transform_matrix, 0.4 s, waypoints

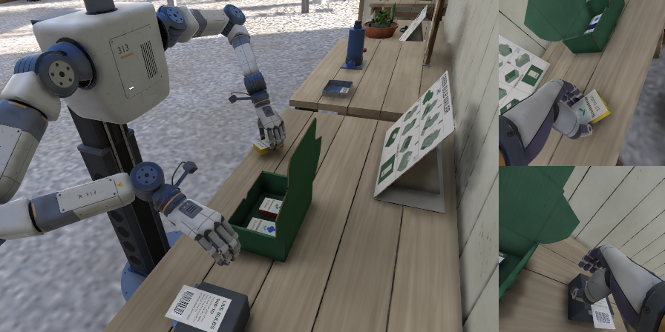R 508 -287 129, 40 -6 -91, 90 -14 41, 46, tips 15 16 124, 21 77 125, 4 77 125, -13 78 121, -27 80 110. L 382 276 47, 0 -1 -100, -79 61 0, 51, tips 16 -12 124, 21 -78 125, 4 -79 125, -12 -78 122, -27 -76 109. Base. Camera 793 -682 688, -38 72 -58, 91 41 -7
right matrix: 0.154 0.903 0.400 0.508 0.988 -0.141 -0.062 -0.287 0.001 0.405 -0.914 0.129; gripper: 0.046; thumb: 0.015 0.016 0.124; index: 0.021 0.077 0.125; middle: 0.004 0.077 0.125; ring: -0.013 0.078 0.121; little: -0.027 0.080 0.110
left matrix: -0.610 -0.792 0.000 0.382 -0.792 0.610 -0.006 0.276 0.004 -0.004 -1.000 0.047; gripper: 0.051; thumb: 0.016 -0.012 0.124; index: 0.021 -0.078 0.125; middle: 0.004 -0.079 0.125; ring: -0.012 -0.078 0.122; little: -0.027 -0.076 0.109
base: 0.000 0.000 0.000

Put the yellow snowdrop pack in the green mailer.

right thumb: 0.015 0.017 0.124
left matrix: -0.575 -0.818 0.000 0.393 -0.818 0.575 -0.006 0.269 0.005 -0.003 -1.000 0.080; gripper: 0.036; thumb: 0.015 -0.024 0.123; index: 0.021 -0.072 0.125; middle: 0.004 -0.077 0.125; ring: -0.013 -0.076 0.122
